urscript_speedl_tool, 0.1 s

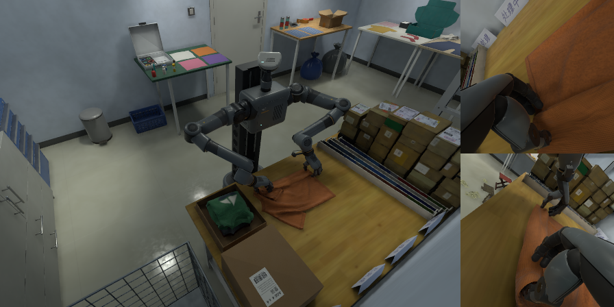R 179 1067 854, 16 99 5, 93 -17 33, 40, tips 17 19 124, 26 75 125, 6 75 124, -15 75 121. L 485 1070 988, 3 98 20, -69 -12 72, 37, tips 17 -20 123, 26 -74 125, 6 -74 125, -15 -74 121. Base. Camera 1103, 0 68 73, 100 0 0

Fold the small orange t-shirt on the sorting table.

speedl(in_tool([-0.006, -0.030, -0.009, 0.38, 0.01, 0.04]), a=5) # right
rq_move(150) # right
set_thumb([0.000, 0.000, 0.000]) # right
set_index([0.000, 0.000, 0.000]) # right
set_middle([0.000, 0.000, 0.000]) # right
set_ring([0.000, 0.000, 0.000]) # right
speedl(in_tool([0.003, -0.020, -0.004, 0.10, 0.01, 0.03]), a=5) # left
rq_move(156) # left
set_thumb([0.000, 0.000, 0.000]) # left
set_index([0.000, 0.000, 0.000]) # left
set_middle([0.000, 0.000, 0.000]) # left
set_ring([0.000, 0.000, 0.000]) # left
set_base([0.000, 0.000, 0.00])
